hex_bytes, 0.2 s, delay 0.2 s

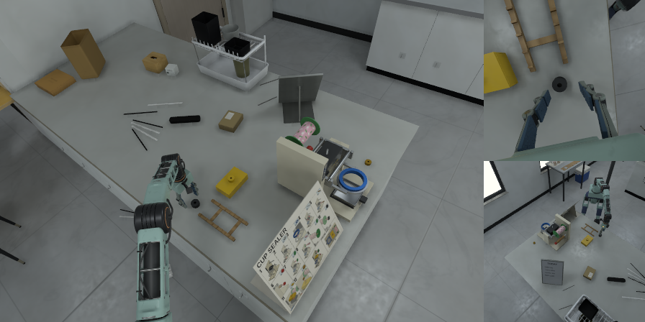R -382 1164 719, 0 100 1, -61 1 -79, 70. Base. Camera 1243, -9 78 62, 99 11 0

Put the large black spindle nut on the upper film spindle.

7FF7EF8FD8008008007E4800800800
